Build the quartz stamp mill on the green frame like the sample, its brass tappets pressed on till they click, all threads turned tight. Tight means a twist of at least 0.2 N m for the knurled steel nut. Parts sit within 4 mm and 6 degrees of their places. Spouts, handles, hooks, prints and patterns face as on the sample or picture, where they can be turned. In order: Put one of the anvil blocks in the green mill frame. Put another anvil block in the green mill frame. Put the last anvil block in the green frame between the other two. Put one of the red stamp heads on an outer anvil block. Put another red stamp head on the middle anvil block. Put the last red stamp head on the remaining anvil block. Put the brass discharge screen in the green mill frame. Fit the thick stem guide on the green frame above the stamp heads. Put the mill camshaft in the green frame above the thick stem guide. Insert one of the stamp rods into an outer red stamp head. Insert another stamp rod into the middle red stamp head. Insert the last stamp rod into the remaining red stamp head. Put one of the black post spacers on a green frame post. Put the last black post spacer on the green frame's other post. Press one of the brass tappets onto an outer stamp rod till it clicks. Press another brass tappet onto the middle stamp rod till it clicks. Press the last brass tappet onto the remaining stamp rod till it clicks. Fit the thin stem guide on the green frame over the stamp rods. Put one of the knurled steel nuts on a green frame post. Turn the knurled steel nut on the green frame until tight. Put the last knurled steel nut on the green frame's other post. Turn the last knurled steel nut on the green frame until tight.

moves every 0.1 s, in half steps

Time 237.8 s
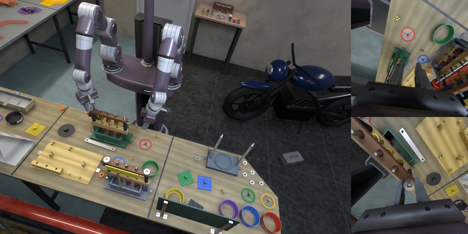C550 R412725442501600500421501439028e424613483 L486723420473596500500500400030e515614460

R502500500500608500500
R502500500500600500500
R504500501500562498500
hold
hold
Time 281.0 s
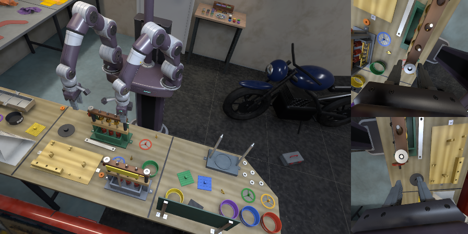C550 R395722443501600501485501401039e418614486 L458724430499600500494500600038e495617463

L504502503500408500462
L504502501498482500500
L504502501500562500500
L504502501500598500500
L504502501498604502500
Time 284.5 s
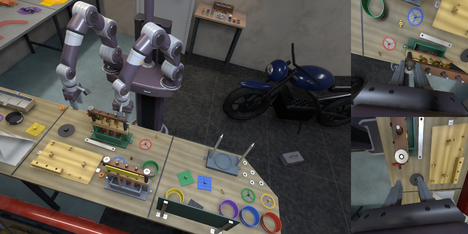C550 R395722443501600501485501401039e418614486 L458724430500600500402500519027e495618463

hold
hold
L502502500500456502512
L502502500500414502500
L502502500500398502500
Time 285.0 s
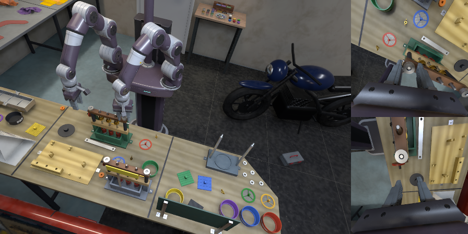C550 R395722443501600501485501401039e418614486 L458724430500600500401500487039e495618463

L504502503500400502500
L504502503500398500500
L504502503502398500500
L502502500502400500500
L504502501500400500500
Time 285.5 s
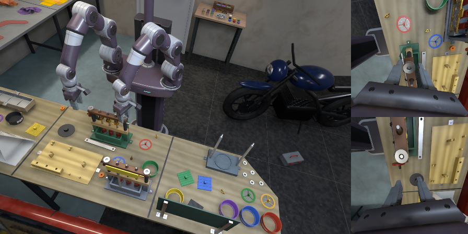C550 R395722443501600501485501401039e418614486 L458724430500600500454500411039e495618463

L504500501500400500500
L504500501500398502500
L504502501502398502500
L504502503502412500461
L502502500500472500500
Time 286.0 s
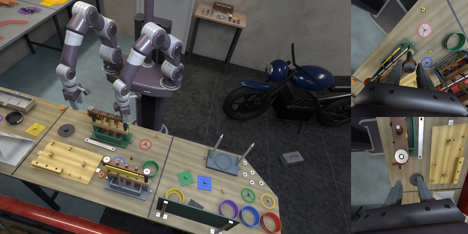C550 R395722443501600501485501401039e418614486 L458724430499600500544501410039e495618463

L502502500500534500500
L504502501500562500500
L504502501500570500500
L504502501500568500500
L504502499498566500500
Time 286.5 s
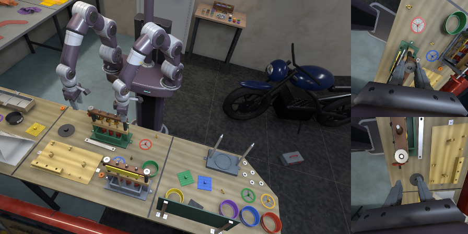C550 R395722443501600501485501401039e418614486 L458724430499600501496500400028e495618463

L504502499498566500500
L504502499498568500500
L504502499498568500500
L502502498498568502500
L502502498498568502500
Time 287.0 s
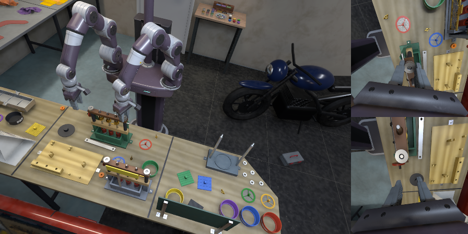C550 R395722443501600501485501401039e418614486 L458724430500600501436500423028e495618463

L503502496498566502500
L503502496498566502500
L503502496498568502500
L503502496498568502500
L503502496498566502500
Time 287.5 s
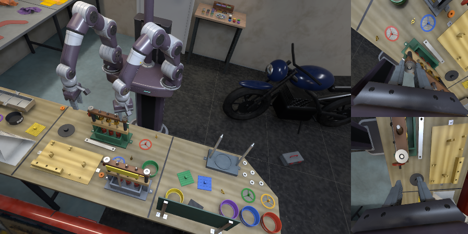C550 R395722443501600501485501401039e418614486 L458724430500600501403500477028e495618463

L501502496498566502500
L501502496498564502500
L501502496498540502500
hold
hold
